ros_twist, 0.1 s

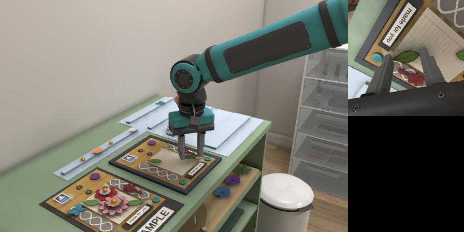R 558 -51 27, 1 0 -100, 78 62 0, 40. Camera 290 671 494, 36 -83 -42, -92 -39 -2

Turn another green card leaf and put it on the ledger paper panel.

twist: {linear: {x: 0.002, y: 0.001, z: -0.028}, angular: {x: 0.00, y: 0.00, z: 0.00}}
gripper: {position: 0.035}
